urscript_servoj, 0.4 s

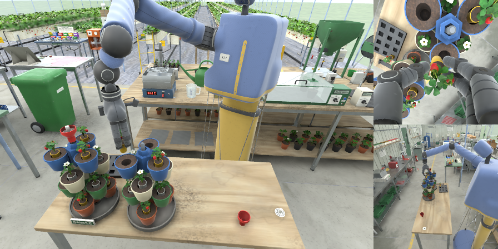R joints 114 16 -121 75 -73 28 86, 925 -104 440, 0 0 -100, 50 87 0, 23, tips 0 -22 177, 15 23 178, -15 24 178. Torso joints 933. Base. Camera 1279 432 895, -70 -47 -54, -56 83 1
servoj([1.9926, 0.2869, -2.1186, 1.3100, -1.2693, 0.4870, 1.5092])
rq_move(216)
set_thumb([0.000, -0.022, 0.177])
set_index([0.015, 0.023, 0.178])
set_middle([-0.015, 0.024, 0.178])
set_torso([0.933])
set_base([0.000, 0.000, 0.0000])

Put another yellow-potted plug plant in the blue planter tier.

servoj([1.9742, 0.2521, -2.1086, 1.2706, -1.2692, 0.4854, 1.5120])
rq_move(241)
set_thumb([0.000, -0.016, 0.175])
set_index([0.015, 0.017, 0.176])
set_middle([-0.015, 0.020, 0.176])
set_base([0.000, 0.000, 0.0004])
